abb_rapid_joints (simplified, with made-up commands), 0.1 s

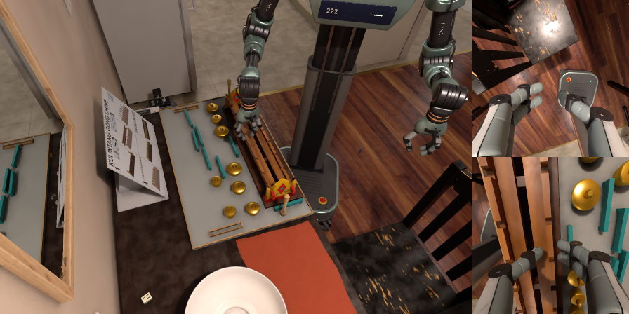R joints -24 18 113 16 -86 68, 296 -306 860, 4 0 -100, 49 -87 2, 21, tips 0 -20 146, 12 19 147, -12 19 147. L joints -12 18 124 17 -110 100, 341 300 967, 0 4 -100, 0 -100 -4, 23, tips 0 20 146, 12 -19 146, -12 -19 147. Torso joints 875. Base. Camera 1174 -163 1800, -62 -13 -77, -21 98 0
T_ROB_R: MoveAbsJ [-23.9,17.7,113.1,15.8,-86.1,67.8], v10, fine, tool0;
T_ROB_R: g_MoveTo 21.4;
T_ROB_R: Set_thumb [0.0,-19.9,145.9];
T_ROB_R: Set_index [11.5,18.6,146.7];
T_ROB_R: Set_middle [-11.5,18.7,146.7];
T_ROB_L: MoveAbsJ [-11.8,18.2,123.6,16.7,-110.3,99.8], v10, fine, tool0;
T_ROB_L: g_MoveTo 22.7;
T_ROB_L: Set_thumb [0.0,20.4,145.5];
T_ROB_L: Set_index [11.5,-19.3,146.3];
T_ROB_L: Set_middle [-11.5,-19.4,146.6];
Set_torso [875.0];
Set_base [0.0,0.0,0.0];

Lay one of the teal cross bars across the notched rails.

T_ROB_R: MoveAbsJ [-22.1,19.4,112.5,17.8,-87.6,68.2], v80, fine, tool0;
T_ROB_R: g_MoveTo 14.3;
T_ROB_R: Set_thumb [0.0,-16.1,144.9];
T_ROB_R: Set_index [11.5,15.5,146.4];
T_ROB_R: Set_middle [-11.5,17.0,147.0];
T_ROB_L: MoveAbsJ [-11.8,18.1,123.5,16.6,-110.3,99.7], v10, fine, tool0;
T_ROB_L: g_MoveTo 23.4;
T_ROB_L: Set_thumb [0.0,20.3,145.6];
T_ROB_L: Set_index [11.5,-19.1,146.3];
T_ROB_L: Set_middle [-11.5,-19.3,146.4];
